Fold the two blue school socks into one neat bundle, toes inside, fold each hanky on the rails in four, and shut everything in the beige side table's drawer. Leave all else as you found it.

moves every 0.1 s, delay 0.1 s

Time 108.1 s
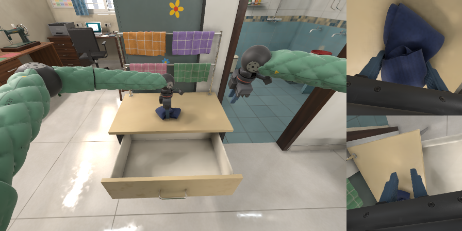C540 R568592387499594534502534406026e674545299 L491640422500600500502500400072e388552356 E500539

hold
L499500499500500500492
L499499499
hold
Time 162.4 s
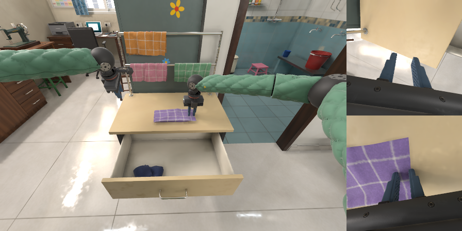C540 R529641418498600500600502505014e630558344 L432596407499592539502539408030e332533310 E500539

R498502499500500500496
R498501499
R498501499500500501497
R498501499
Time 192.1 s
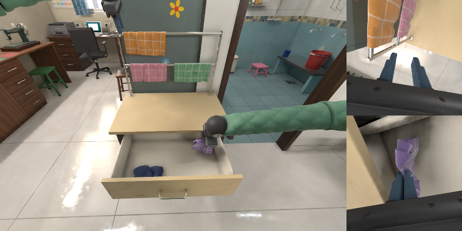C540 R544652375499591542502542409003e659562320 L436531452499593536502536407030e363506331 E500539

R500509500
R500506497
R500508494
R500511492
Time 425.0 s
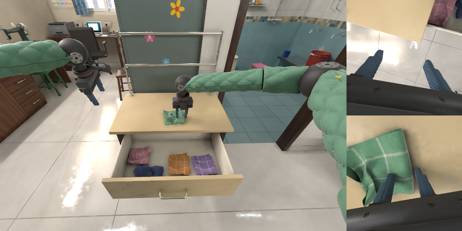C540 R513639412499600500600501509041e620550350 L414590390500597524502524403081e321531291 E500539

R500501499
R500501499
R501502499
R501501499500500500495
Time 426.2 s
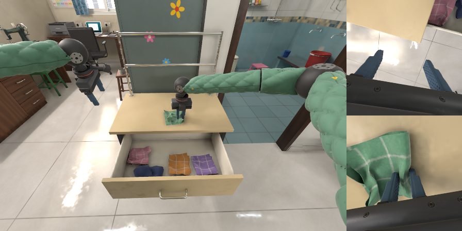C540 R512641412498600500600502508021e619551351 L414590390500597524502524403081e321531292 E500539

R498501499
R498501499500500500495
R498501498
R498501498500500500496
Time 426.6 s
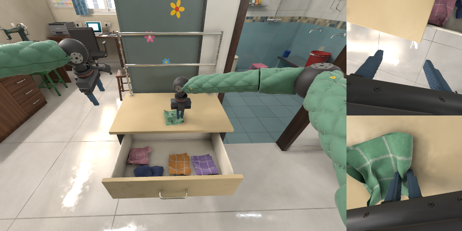C540 R511641412499600500600501509013e618551351 L414590390500597524502524403081e321531292 E500539

hold
R498501499500500500496
R498500499
R498500499
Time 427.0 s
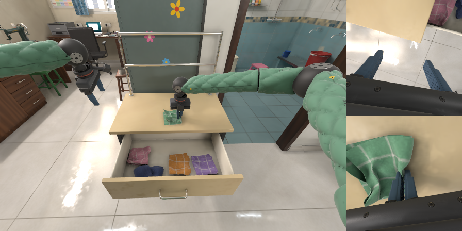C540 R510641412499600500600501509004e617551352 L414590390500597524502524403081e321531292 E500539

R499501499
R499501499
hold
hold
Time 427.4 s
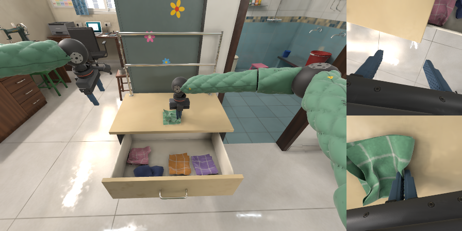C540 R509641411499600500600501509003e616552352 L414590390500597524502524403081e321531292 E500539

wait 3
R499496499
R498492499500501500500
R497485499501502500495
R497479499501503500500
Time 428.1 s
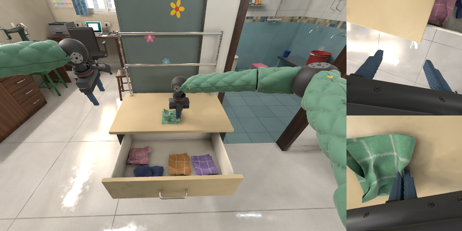C540 R508639411499600500600501508003e616550352 L414590390500597524502524403081e321531291 E500539

R497474498501503500500
R498473498501503500500
R499473497501502501500
R499472496502501501500
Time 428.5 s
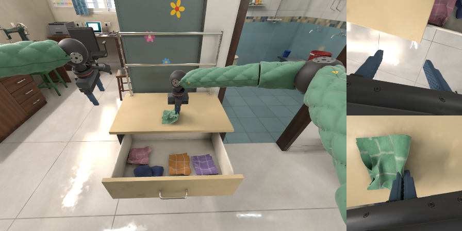C540 R507629411499600502600501503002e617545351 L414590390500597524502524403081e321531291 E500539

R499474494503501501500
R499474493503501502500
R498477491502500503500e502491498
R498480489502500504500e504492497
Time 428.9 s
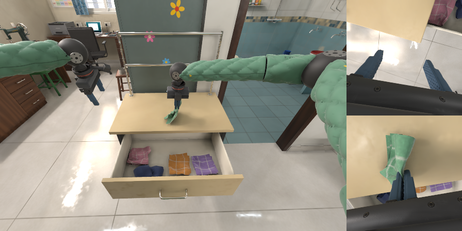C540 R506619409497600505600503502002e620540349 L414590390500597524502524403081e321531292 E500539

R497480485503500504500e507496496
R497482481503500504500e508500496
R496485479503500504500e505498497
R495487479502499504500e506500497
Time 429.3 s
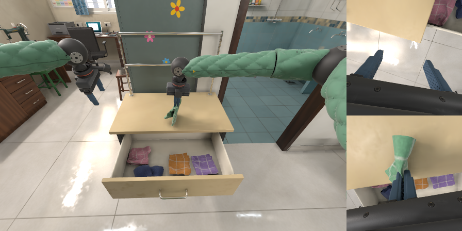C540 R504611402491599510600508503002e624537346 L414590390500597524502524403081e321531292 E500539

R496490483502499503500
R498493487501500502500
R500496493
hold
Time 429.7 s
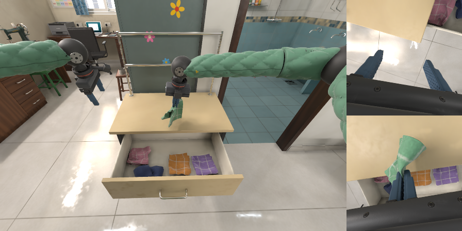C540 R502608397488599512599512503002e627536345 L414590390500597524502524403081e321531292 E500539

hold
hold
hold
hold
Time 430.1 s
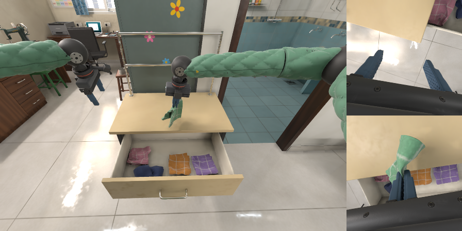C540 R502608396488599512599512503002e627536345 L414590390500597524502524403081e321531292 E500539

hold
hold
hold
hold
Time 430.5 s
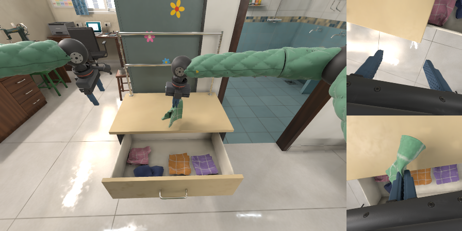C540 R502608396488599512599512503002e627536345 L414590390500597524502524403081e321531292 E500539

hold
hold
R500499498
R499499494501499501500
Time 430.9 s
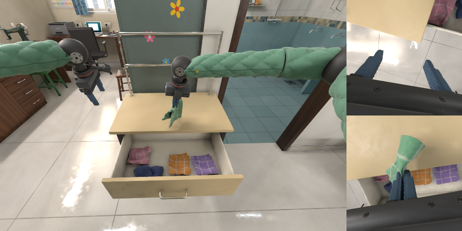C540 R502608396488599512599512503002e626536345 L414590390500597524502524403081e321531292 E500539

R497499488501499502500
R495499481502498504500
R493499474502498505500
R491500470502497506500
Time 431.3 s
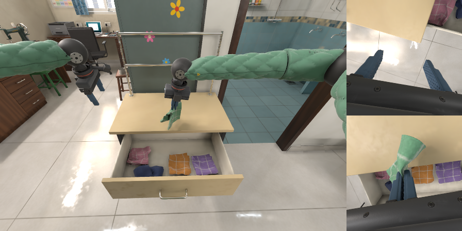C540 R500608389483598514598516506002e629537344 L414590390500597524502524403081e321531292 E500539

R488502469502496507500e503508499
R486505470502496507500
R486506473502496507500
R485511473501496508500
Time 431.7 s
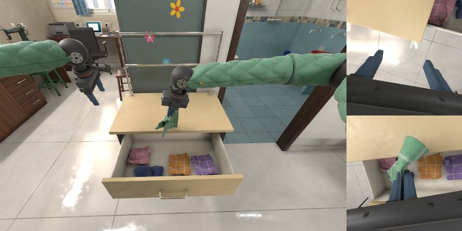C540 R494611378473595516596525512002e631540343 L414590391500597524502524403081e321531292 E500539

R484517474501496508500
R484523476501496507500
R484527478501496507500
R484528483501496507500
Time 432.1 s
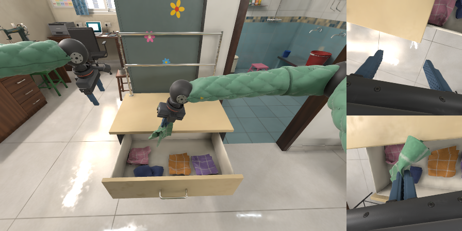C540 R487620368463592515592534518002e631550344 L414590391500597524502524403081e321531292 E500539

R484528489501496507500e493527505
R484527495500496507500 Le503498505
R485528498499497507500
R486528500499497506500
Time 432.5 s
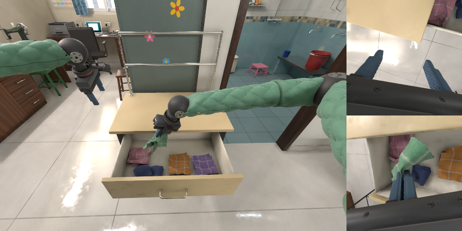C540 R480632365454588513587543523002e629560345 L414589391500597524502524403081e321530292 E500539

R487530501500498506500
R488527503500498505500
R490524504500498505500
R492517504500498504500
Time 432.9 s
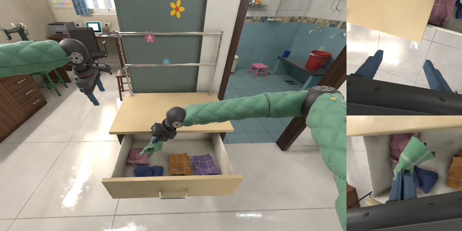C540 R475644367447584510583549525002e626571346 L414590391500597524502524403081e321531292 E500539

R495512503
R498506501
R500501500500500501500
hold
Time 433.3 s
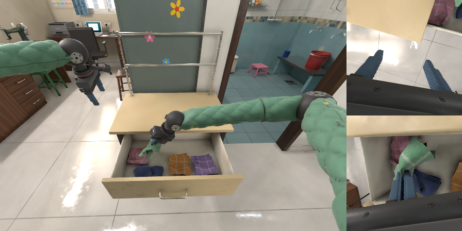C540 R473648368445583510582551526002e625574346 L414590390500597524502524403081e321531292 E500539

hold
hold
hold
hold
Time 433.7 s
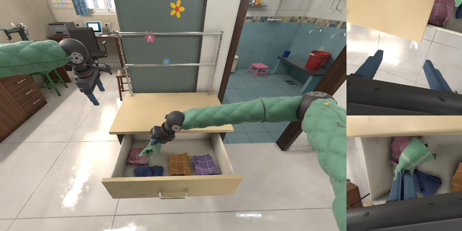C540 R473648368445583510582551526002e625574346 L414590391500597524502524403081e321531292 E500539

hold
hold
hold
hold
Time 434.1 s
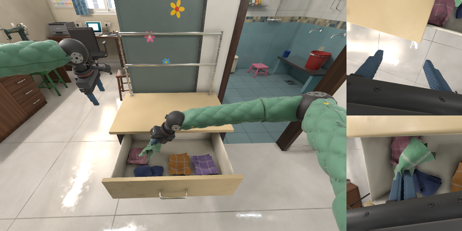C540 R473648368445583510582551526002e625574346 L414590391500597524502524403081e321531292 E500539

hold
hold
R496499498501499498500
R491499497502497496500
R486500496504495493500
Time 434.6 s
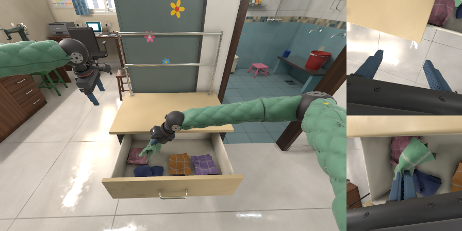C540 R472648368446584510583549527002e622573348 L414590391500597524501524403081e321531292 E500539

R485501496505494490500
R486502496506493488500e461481519
R490503498507492488500e465482516
R496505499506493491500
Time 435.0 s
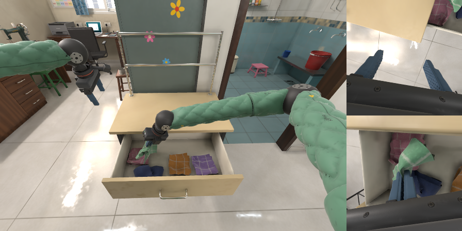C540 R466649367458590512586535538002e609566354 L414589390500597524502524403081e321530292 E500539

R501507500504495494500
R506512501503496498500
R509514502503497501500
R512512502501500503500
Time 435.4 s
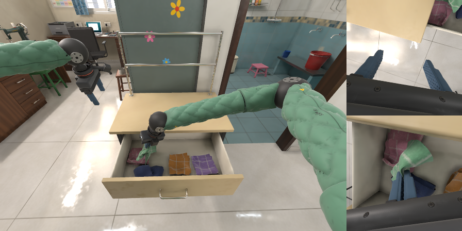C540 R467653367464592514585526546002e608567355 L415590390500597524501524403081e322530292 E500539

R512507500499501504500
R513504500498502505500
R515503499498502505500
R517502499499502504500
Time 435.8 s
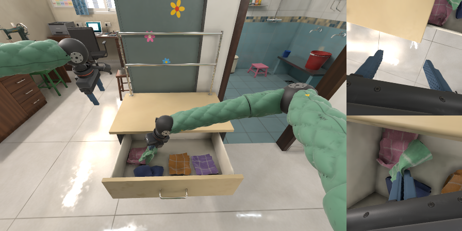C540 R471657368459590514584532544002e616571351 L414590390500597524502524403081e321530292 E500539

R517501500499501504500
R515500500499501503500
R510499499499501502500
R505499498
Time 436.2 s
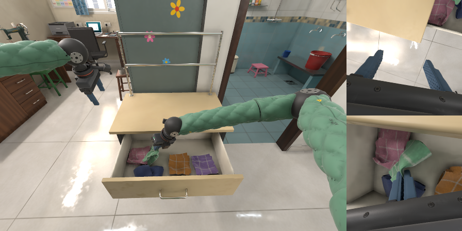C540 R478658368455588513583536542002e623572347 L414589391500597524501524403081e321530292 E500539

R502499499
hold
hold
hold
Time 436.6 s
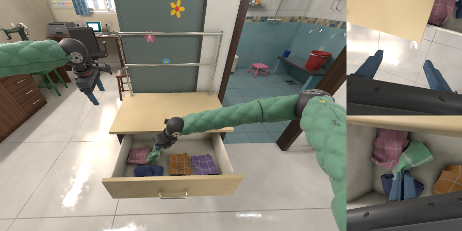C540 R478658368454588513583537542002e623572347 L414590391500597524502524403081e321530292 E500539

hold
hold
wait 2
R500498499
R499493499500500498500
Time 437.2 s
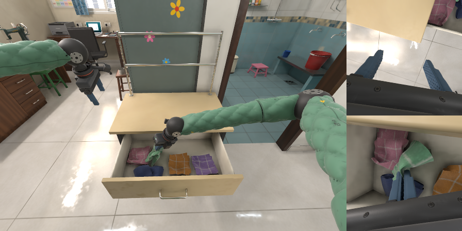C540 R478658368454588513583537542002e623572347 L414590391500597524502524403081e321530292 E500539

R497487499499501495500e486485509
R494482499498501491500
R491480499498502489500
R488483500498502488500
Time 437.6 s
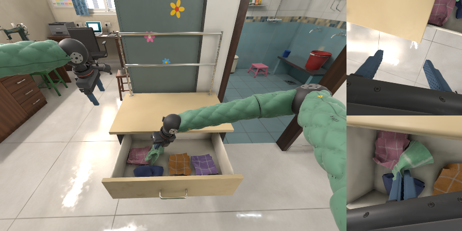C540 R476653368463592512587530540002e615564352 L414590391500597524502524403081e321531292 E500539

R487489500499502488500
R485493500499502488500
R483495500499501489500
R481496501499501489500
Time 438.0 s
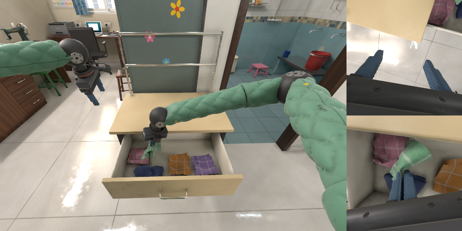C540 R470649368479597511592516537002e600558358 L414590391500597524502524403081e321530292 E500539

R480497500499501490500
R482497499499501491500
R487498500500501493500
R494498500
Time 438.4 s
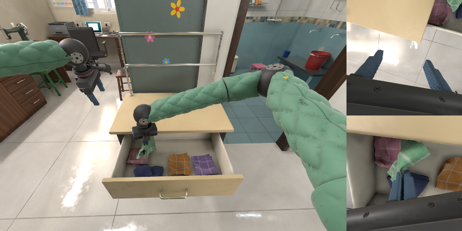C540 R462649369493599509594504535002e586554362 L415590390500597524502524403081e322530292 E500539

hold
R501499499
hold
hold
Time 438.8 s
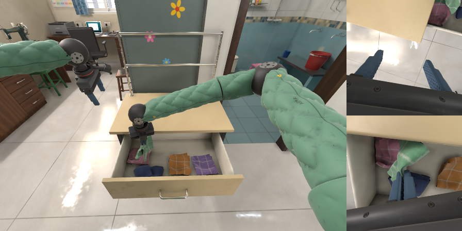C540 R461649369494599509594502535002e584554362 L415590390500597524501524403081e322530292 E500539

hold
hold
R501498499
hold
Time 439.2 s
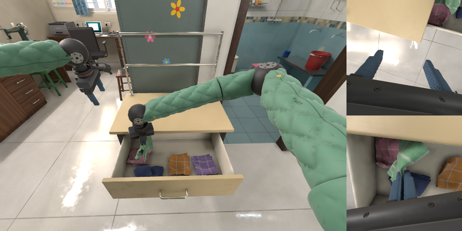C540 R461649369494599509594502535002e584554362 L415590390500597524502524403081e322530292 E500539

hold
R502500499
R503502499
R505505499
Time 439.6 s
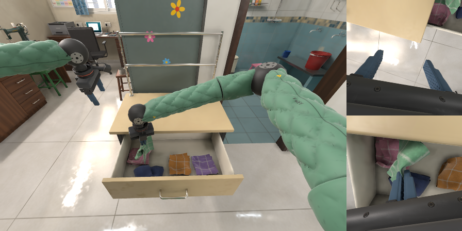C540 R461649369494599509594502535002e585554362 L415590390500597524502524403081e322530292 E500539

R507507498499499500500
R509508498
R510507498500499500500
R510506498500498500500
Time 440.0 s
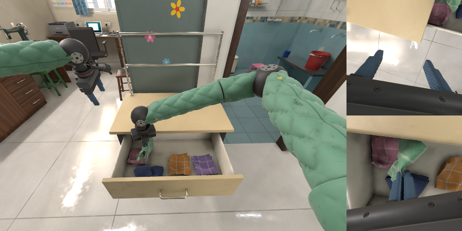C540 R464653369494599508593502536002e587557361 L415590390500597524502524403081e322530292 E500539

R510505498501498501500
R511505498501499502500
R513504497501499502500
R513504497501499502500e513505497
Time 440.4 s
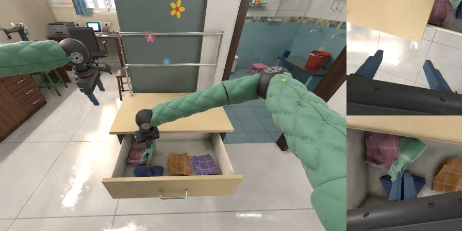C540 R469655368492599509593504538002e593558360 L415590390500597524502524403081e322530292 E500539

R513503497501499503500e511503497
R513504498501500504500e515505496
R512505497501500505500e517511495
R511502498502501506500
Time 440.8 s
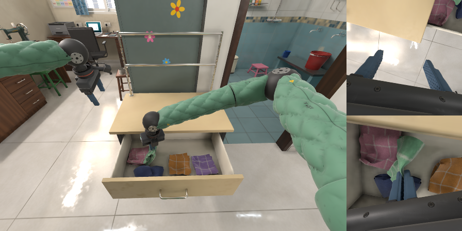C540 R474657367488599510592507539002e600559358 L415589390500597524502524403081e322530292 E500539

R511504497502501506500
R511503497502501506500
R509503498501501506500
R507502498501501504500
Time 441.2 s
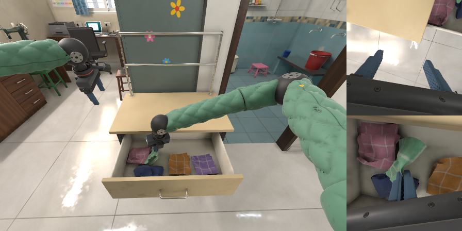C540 R478659366480597513592514538002e608562355 L414589390500597524502524403081e321530292 E500539

R505501498501501503500
hold
hold
hold
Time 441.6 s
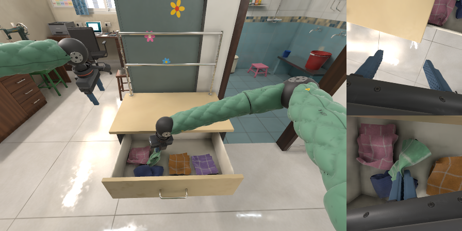C540 R479660366476596514591517537002e611564354 L414589390500597524502524403081e321530292 E500539

hold
hold
R501499499
hold
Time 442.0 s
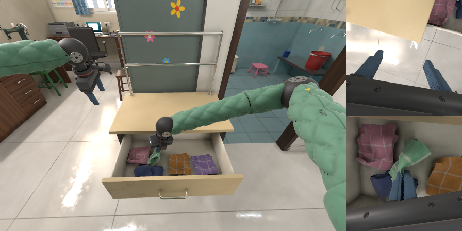C540 R479660366476596514591517537002e611564354 L414589390500597524502524403081e321530292 E500539

hold
R501499500500500501500
R503501501500501502500
R505503503499502503500
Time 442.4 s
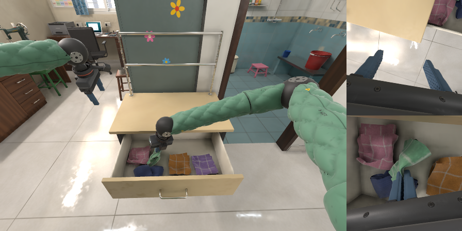C540 R479660366475596514591518537002e612564354 L414589390500597524502524403081e321530292 E500539

R507505504499503504500
R508507505500503505500
R508509505500504506500
R508509505500504507500
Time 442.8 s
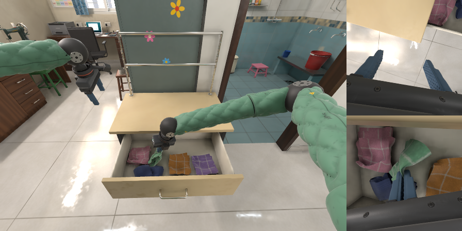C540 R482663368470594514592524533002e617569351 L414589391500597524502524403081e321530292 E500539

R508509505499504507500
R507510505499504507500
R507510505500505506500
R507511504500505504500
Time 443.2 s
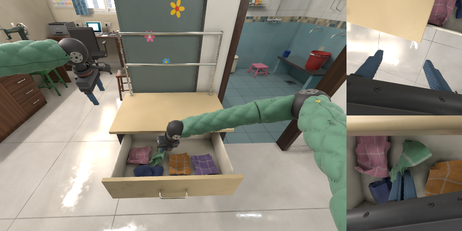C540 R484667371462591515591533526002e624575347 L414589391500597524502524403081e321530292 E500539

R507510504500505502500
R508511504499505500500
R508512504499505499500
R507512504499505499500
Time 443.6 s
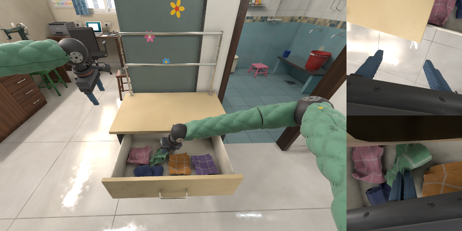C540 R487673373462591517592535520002e626579345 L414589391500597524502524403081e321530292 E500539

R507512503499506499500
R506511503499506499500
R505510502500504499500
R504509502500503500500e495505501
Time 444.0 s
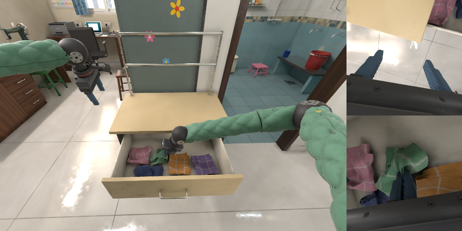C540 R490678375465592519593534512002e626583344 L414589391500597524502524403081e321530292 E500539

R504506501500503500500
R502503500
hold
hold
